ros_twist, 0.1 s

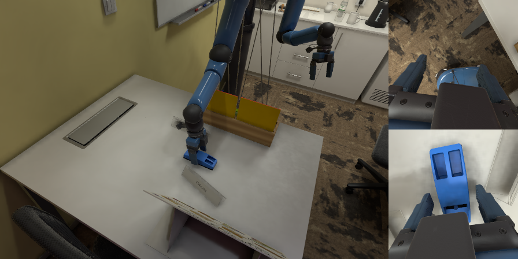R 414 -634 347, 14 9 -99, 51 -86 0, 80. L 409 127 521, 36 -10 -93, -26 -96 0, 94. Base. Camera 968 -1042 1144, -60 41 -68, 54 84 3

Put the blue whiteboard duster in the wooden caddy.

right_twist: {linear: {x: 0.000, y: 0.000, z: 0.000}, angular: {x: 0.00, y: 0.00, z: 0.00}}
right_gripper: {position: 0.040}
left_twist: {linear: {x: 0.000, y: 0.000, z: 0.000}, angular: {x: 0.00, y: 0.00, z: 0.00}}
left_gripper: {position: 0.094}
cmd_vel: {linear: {x: 0.000, y: 0.000}, angular: {z: 0.00}}
